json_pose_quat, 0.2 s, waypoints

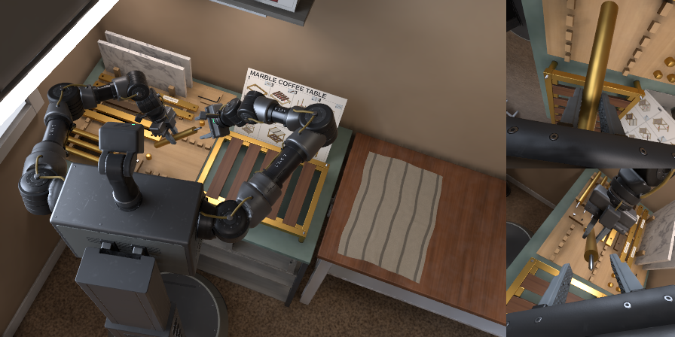R 511 -83 352, 12 63 -77, 80 40 45, 58. L 534 29 219, -8 -40 -91, 98 -19 0, 25. Base. Camera -464 -334 1849, 49 3 -87, 15 -99 5
{"right": {"position": [0.511, -0.083, 0.352], "rotation": [0.102, -0.440, -0.830, -0.326], "gripper": 0.058}, "left": {"position": [0.534, 0.029, 0.219], "rotation": [0.132, 0.755, 0.621, -0.164], "gripper": 0.025}, "base": [0.000, 0.000, 0.000]}

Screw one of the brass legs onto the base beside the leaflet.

{"right": {"position": [0.512, -0.082, 0.352]}, "left": {"position": [0.534, 0.030, 0.219], "gripper": 0.000}, "base": [0.000, 0.000, 0.033]}
